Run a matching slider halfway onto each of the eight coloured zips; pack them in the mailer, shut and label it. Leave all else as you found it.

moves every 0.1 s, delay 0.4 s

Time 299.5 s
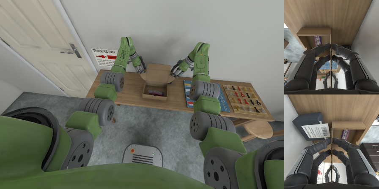C557 R563641393459591509485503401000t518494646i518507647m482507646r482493646e569590313 L500641404542591497516496599000t518505646i518492646m482492646r482506646e462590329

R497498492498521501500 L500497491498479499500
R497498491497523501500 L501499491497477500500
R495498492497526501500 L502499492497475500500t500485493m500518491r500483491
R494499493497529500500i500481490r500518491 L503499491497471501500
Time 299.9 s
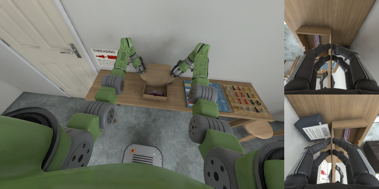C557 R563641392460591514470502405000t518494646i518507647m482507646r482494646e568597308 L500641402542591502500498600000t518506646i518492646m482492646r482506646e462597324

R492499493496531500500 L504499490496468501500
R491498493495534500500 L506498490496466501500
R489499491497537499500 L508499488498464502500
R485503480506539499500 L508502477506461500500
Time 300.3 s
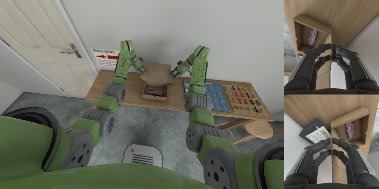C557 R561640390469591526433498426000t518493646i518507646m482507646r482494646e564607301 L501641399538591515459502591000t518506647i518493646m482492646r482505646e463607317

R482506466516539498500 L507505463515460497500
R481508458522538500500 L505508454522462493500
R482511458526533502500 L504511454525467490500
R487516462527520501500 L500515459525480491500
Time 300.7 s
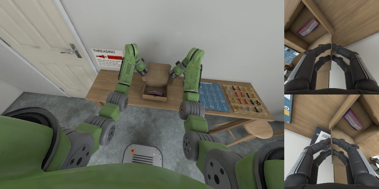C557 R558640387485592535406498465000t518493646i518507646m482507646r482494646e556617292 L503641395525592529422502562000t518506647i518493646m482492646r482506646e468617306

R492519466525507498500 L497518466525493494500
R494521470523501497500 L496520471524499496500
R495521473522500496500 L496520473522501497500
R496520476520500497500 L496518476521501497500
